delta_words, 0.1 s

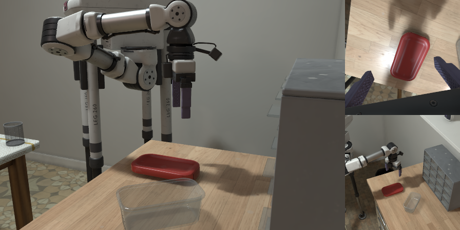R 21 186 776, 0 100 0, 17 0 -99, 110. Camera 1265, 0 26 97, 100 0 0

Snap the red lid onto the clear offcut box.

R left 13 down 20 near 9 cw 9
